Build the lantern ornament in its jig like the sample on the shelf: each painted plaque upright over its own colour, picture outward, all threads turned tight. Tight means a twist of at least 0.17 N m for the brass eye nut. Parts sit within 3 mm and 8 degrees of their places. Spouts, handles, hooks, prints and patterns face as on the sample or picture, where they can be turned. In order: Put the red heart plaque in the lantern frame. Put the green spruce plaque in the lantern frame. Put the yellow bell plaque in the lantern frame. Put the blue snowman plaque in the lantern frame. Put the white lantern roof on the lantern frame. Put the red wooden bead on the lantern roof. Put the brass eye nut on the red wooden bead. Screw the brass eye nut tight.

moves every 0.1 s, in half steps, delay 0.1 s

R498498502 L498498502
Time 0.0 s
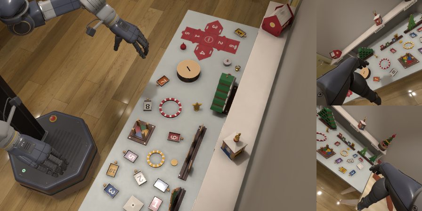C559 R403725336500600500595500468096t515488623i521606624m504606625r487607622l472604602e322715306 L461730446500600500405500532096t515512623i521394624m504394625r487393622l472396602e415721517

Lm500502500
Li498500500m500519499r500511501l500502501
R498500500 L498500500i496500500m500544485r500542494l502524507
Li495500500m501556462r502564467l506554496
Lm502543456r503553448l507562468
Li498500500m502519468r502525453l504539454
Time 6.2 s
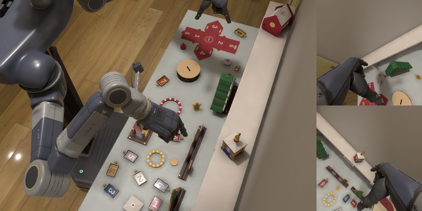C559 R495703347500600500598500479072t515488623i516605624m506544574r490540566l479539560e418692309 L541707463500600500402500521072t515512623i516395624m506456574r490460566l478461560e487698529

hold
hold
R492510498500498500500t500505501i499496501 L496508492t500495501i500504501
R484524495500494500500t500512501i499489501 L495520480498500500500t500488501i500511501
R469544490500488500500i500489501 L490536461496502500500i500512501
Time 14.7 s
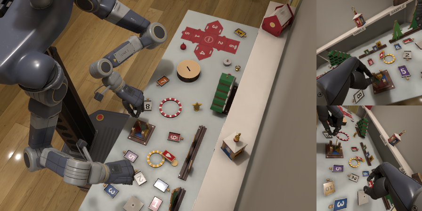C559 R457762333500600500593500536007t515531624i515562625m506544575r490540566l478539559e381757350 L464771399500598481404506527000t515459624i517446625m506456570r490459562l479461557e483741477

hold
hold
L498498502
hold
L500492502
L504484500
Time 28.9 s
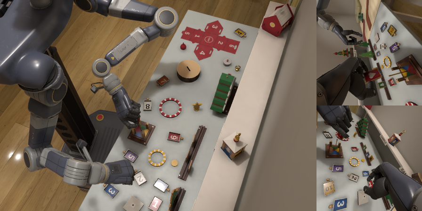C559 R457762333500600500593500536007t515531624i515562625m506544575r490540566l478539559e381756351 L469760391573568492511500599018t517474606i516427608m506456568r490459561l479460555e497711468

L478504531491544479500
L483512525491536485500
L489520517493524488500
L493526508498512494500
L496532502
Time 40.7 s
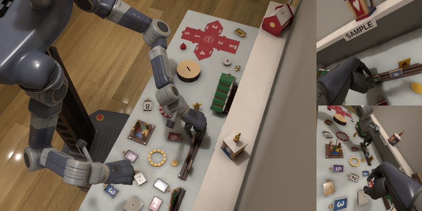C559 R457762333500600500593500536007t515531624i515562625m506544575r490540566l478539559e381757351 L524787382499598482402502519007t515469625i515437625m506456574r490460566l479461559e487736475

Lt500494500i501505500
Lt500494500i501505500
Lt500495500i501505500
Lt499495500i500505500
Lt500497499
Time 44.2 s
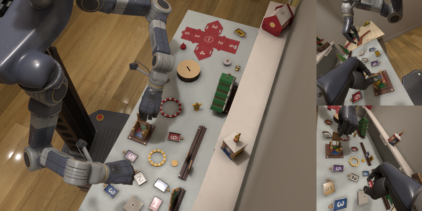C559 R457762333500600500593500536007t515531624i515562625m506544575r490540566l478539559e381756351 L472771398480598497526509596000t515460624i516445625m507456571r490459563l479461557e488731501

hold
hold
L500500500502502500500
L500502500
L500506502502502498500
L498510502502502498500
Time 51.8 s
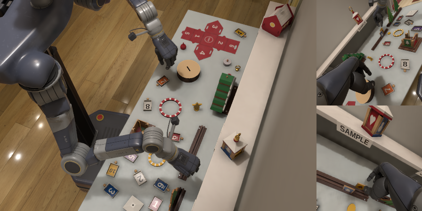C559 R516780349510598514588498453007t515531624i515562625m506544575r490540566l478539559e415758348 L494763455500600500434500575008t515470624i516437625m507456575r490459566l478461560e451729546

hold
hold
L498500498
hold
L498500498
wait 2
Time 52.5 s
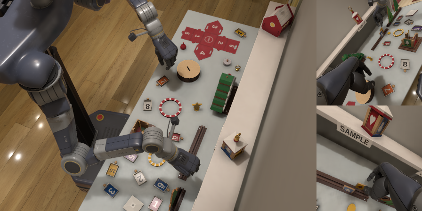C559 R516780349510598514588498453007t515531624i515562625m506544575r490540566l478539559e415758348 L495763454500600500434500575008t515470624i516437625m507456575r490459566l478461560e451729546

R498502500
R498508500
R498516500
R500522500
R500524500
R498522500502502498500
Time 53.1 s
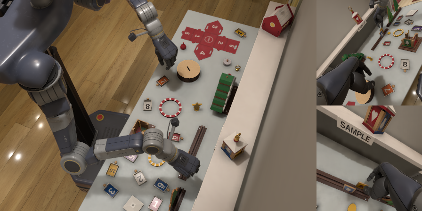C559 R517783349510598514588498453007t515531624i515562625m506544575r490540566l478539559e414759350 L495763454500600500434500575008t515470624i516437625m507456575r490459566l478461560e451729546

R498514500
R498508498500500500500e500498494
hold
hold
hold
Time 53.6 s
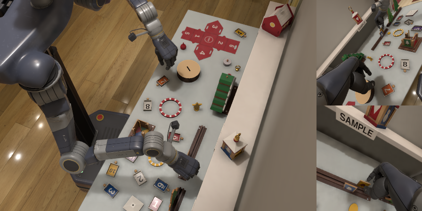C559 R517787349510598515588498452007t515531624i515562625m506544575r490540566l478539559e412760351 L495763454500600500434500575008t515470624i516437625m507456575r490459566l478461560e451729546

Rt500505500i501495500
hold
Ri501495500
Rt500504500i500495500
Rt500504500i500495500
Rt500504500i500495500
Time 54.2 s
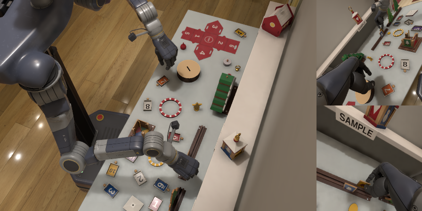C559 R517787349510598515588498452000t515536624i516557626m506544574r490540566l478539559e412760351 L495763454500600500434500575008t515470624i516437625m507456575r490459566l478461560e451729546

Rt500504500i501495499
Rt500501499i501497499
Rt500502499i501497499m500500498r500501498l501500499
Rm500500497l501500498
Rt500504499i500497499r500500497
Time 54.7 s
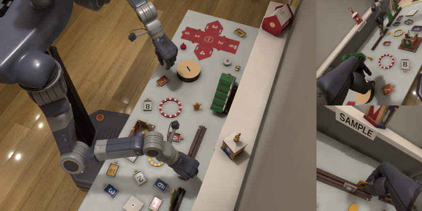C559 R517787349510598515588498452000t515538624i517553626m506544574r490540566l479539559e412760350 L495763454500600500434500575008t515470624i516437625m507456575r490459566l478461560e451729546

Rm500500498r500500498l500500498
hold
hold
hold
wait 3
R498494498
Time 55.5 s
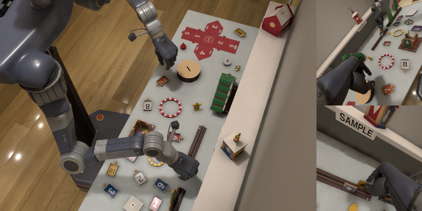C559 R517787349510598515588498452000t515539624i516553626m506544571r490540563l479539557e412760351 L495763454500600500434500575008t515470624i516437625m507456575r490459566l478461560e451729546

R498484500
R496468500
R496454500
R494442502500494500500
R488436505500486500500
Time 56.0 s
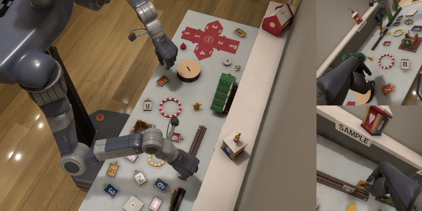C559 R516779349511598515588498453000t515539624i516553626m506544571r490540563l479539557e414759349 L495763454500600500434500575008t515470624i516437625m507456575r490459566l478461560e451729546

R481444509500472500500
R475456512500456500500e492480466
R471470512502442500500e486478465
R467480514502436500500e488480467
R467486520502434500500e494480470
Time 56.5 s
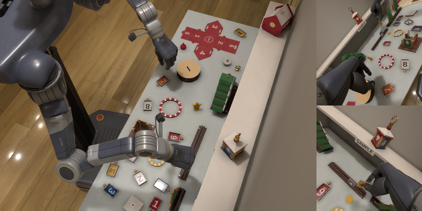C559 R510767352504598518599498490000t515539624i516554626m506544571r490540563l479539557e414754341 L494763454500600500434500575008t515470624i516437625m507456575r490459566l478461560e451729546

R470490526500432500500
R472492532500430500500
R472496536502432500500
R472500538502432500500
R472500538502432500500
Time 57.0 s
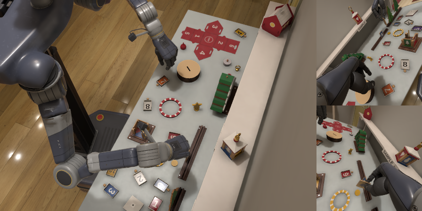C559 R502765360492598517586498552000t515539624i516554626m506544571r490540563l479539557e415749334 L495763454500600500434500575008t515470624i516437625m507456575r490459566l478461560e451729546

R472500538500432502500
R472500540500432502500e539472484
R472500540502432500500e541472487
R472500538502432500500e544476493
R472500540500432500500e548476499
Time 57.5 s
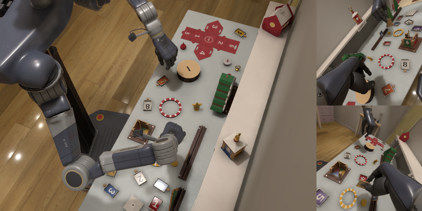C559 R494765370483598509536497593000t515539624i516554626m506544571r490540563l479539557e424742330 L495763454500600500434500575008t515470624i516437625m507456575r490459566l478461560e451729546

R472500540500434500500e550466493
R470500540500434502500e549450483
R470500540500432502500e555436481
R472500540500432500500e559430488 L498498500
R470500540500434500500t501503499m500500499e562426496
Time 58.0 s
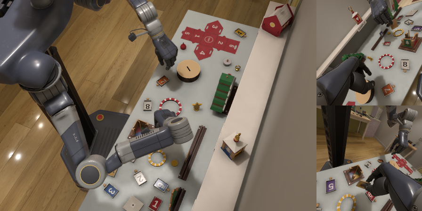C559 R486765380480598497472498596000t515539624i516554626m506544571r490540563l479539557e437731327 L495763454500600500434500575008t515470624i516437625m507456575r490459566l478461560e451729546

R470500540500434500500e563436510
R470500538500434500500e561442520
R468504536500440500500e558444525
R470510532500450502500e546464527
R472516526500464502500e528494524
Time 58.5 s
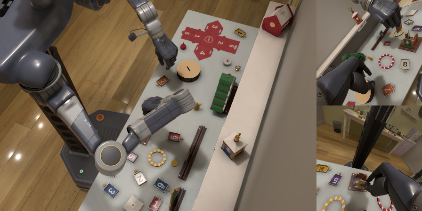C559 R478766390486598485422498563000t516539624i516553626m506544570r490540563l479539557e454713330 L495763454500600500434500575008t515470624i516437625m507456575r490459566l478461560e451729546

R475522518502480500500e511510515
R481520509502492500500
R488514505500498500500
hold
hold
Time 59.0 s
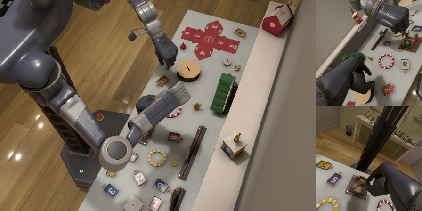C559 R474771394487598484414497551000t516539624i516553626m506544570r490540563l479539557e457714334 L495763454500600500434500575008t515470624i516437625m507456575r490459566l478461560e451729546

hold
R498500498502500500500
R498502500502500502500
R500506500504498504500
R502508500506498506500
R500508500
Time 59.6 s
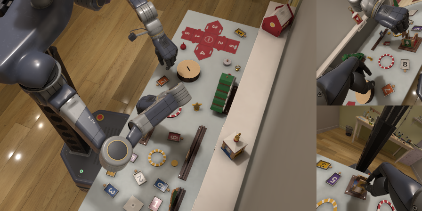C559 R474772394486598485414495550000t516539624i516553626m506544570r490540563l479539557e457715334 L495763454500600500434500575008t515470624i516437625m507456575r490459566l478461560e451729546

R498508500
R498506500
R498504500
hold
R498500500
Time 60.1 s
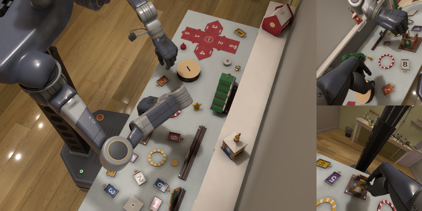C559 R474774394484598487414493550000t516539624i516553626m506544570r490540563l479539557e457716335 L495763454500600500434500575008t515470624i516437625m507456575r490459566l478461560e451729546

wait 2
R498504500
R498508500
R498516500
R498524498500498500500
R498528498
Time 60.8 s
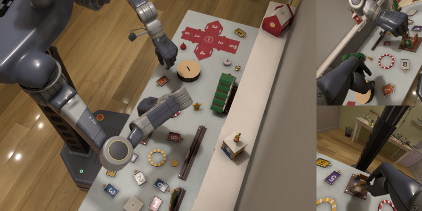C559 R474776394484598487414493550000t516539624i516553626m506544570r490540563l479539557e457717335 L495763454500600500434500575008t515470624i516437625m507456575r490459566l478461560e451729546

R498528500e502508506
R498524500e502506506
R498520500e500506504
R498514500
R498506500
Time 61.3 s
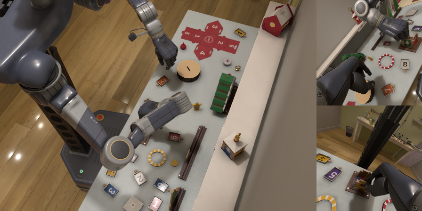C559 R474783394484598487413493549000t516539624i516553626m506544570r490540563l479539557e457720337 L495763454500600500434500575008t515470624i516437625m507456575r490459566l478461560e451729546

R498502500
Rt500502499
Rt500501500i500499500
Rt500499500i500501500
Rt500498500i500502500
Rt500496500i500504500
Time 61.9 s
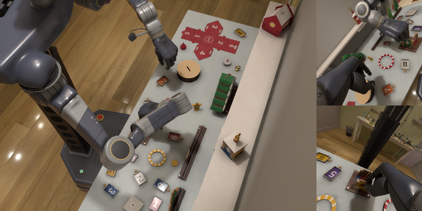C559 R474784394484598487413493549000t515538624i516554626m506544570r490540563l479539557e457720337 L495763454500600500434500575008t515470624i516437625m507456575r490459566l478461560e451729546

Rt500495500i499505500
Ri499506500m500500502r500500502l500500501
Rl500500502
Rm500500502r500500502
Rm500500502r500500502l500500502
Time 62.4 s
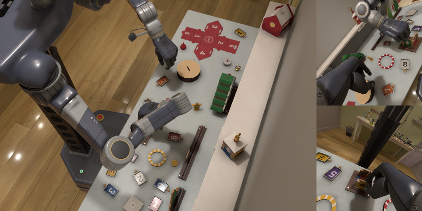C559 R474784394484598487413493549004t515533624i516560626m506544572r490540564l479539557e457720337 L495763454500600500434500575008t515470624i516437625m507456575r490459566l478461560e451729546

hold
Rm500500502
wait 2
R498490500
R498480498
R498466498502500502500
R500456498502504502500t500498500i500502499
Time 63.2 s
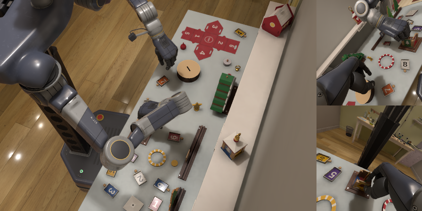C559 R474782394484598487413493549005t515532624i515561626m506544574r490540566l478539559e457720337 L495763454500600500434500575008t515470624i516437625m507456575r490459566l478461560e451729546

R504454494500516500500
R509458489500528500500i500501500e482480473
R515470483500544500500
R521480479500558498500
R520486475500564498500
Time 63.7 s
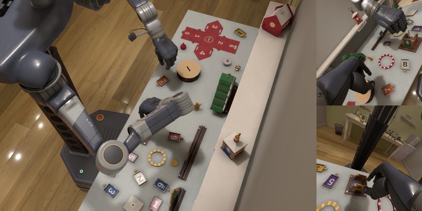C559 R477772392482598491426492567008t515531624i515563625m506544574r490540566l478539559e453716331 L495763454500600500434500575008t515470624i516437625m507456575r490459566l478461560e451729546

R520488475498566500500e444504461
R522490475498566500500e442502463
R523490477500566498500e440504468
R523494477500568498500e436508472
R522496475498568500500e436510476
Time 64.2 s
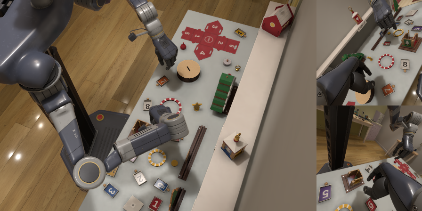C559 R483768386480598503479493598008t515531624i515562626m506544574r490540566l478539559e437718320 L495763454500600500434500575008t515470624i516437625m507456575r490459566l478461560e451729546

R520500475498566500500e437510480
R523502477498566498500e439508484
R523504477498566498500e443506487
R521504477500566500500e447502489
R521504477500566500500e451498491
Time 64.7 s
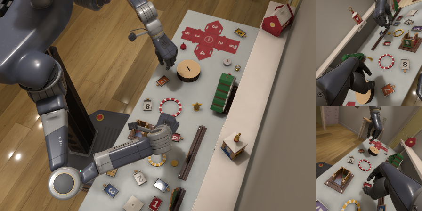C559 R490769379486598512542495590008t515531624i515562626m506544574r490540566l478539559e420720314 L495763454500600500434500575008t515470624i516437625m507456575r490459566l478461560e451729546

R523504477498566500500e459494492
R523504477498568500500e468492494
R521504477500568500500e476488493
R521504477500566500500e486494497
R521504479498566502500e494514504
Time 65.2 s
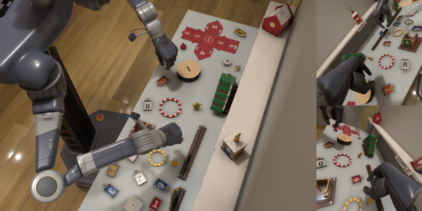C559 R497770373496598518588495547008t515531624i515562626m506544574r490540566l478539559e410718312 L495763454500600500434500575008t515470624i516437625m507456575r490459566l478461560e451729546

R523504479498568502500e503536514
R523504479500568500500e509550523
R523502477500568500500e518556529
R523504477498568500500e532552530
R527510478498562500500
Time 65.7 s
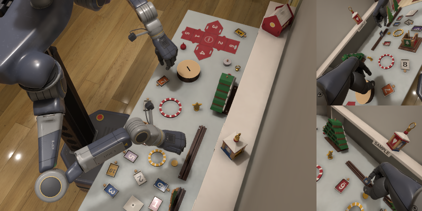C559 R504771367506598517599497486008t515531624i515562626m506544574r490540566l478539559e410727316 L495763454500600500434500575008t515470624i516437625m507456575r490459566l478461560e451729546

R529518478500550502500
R529526480500534502500
R527530482498518500500
R519524487498508500500
R512516493
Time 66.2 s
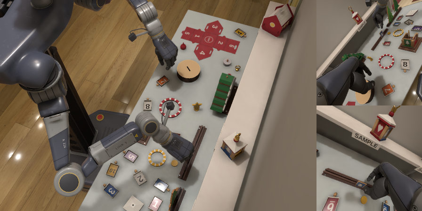C559 R513777361511598514586497448008t515531624i515562626m506544574r490540566l478539559e419736323 L495763454500600500434500575008t515470624i516437625m507456575r490459566l478461560e452729546

R504508498
hold
hold
R498502500
R500508500
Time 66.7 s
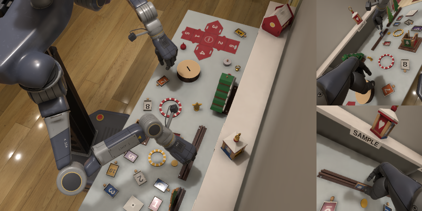C559 R514779360511598513585497447008t515531624i515562626m506544574r490540566l478539559e420737324 L495763454500600500434500575008t515470624i516437625m507456575r490459566l478461560e451729546

R500518500e498500500
R498524500
R498524500502498500500
R498522500
R500514500
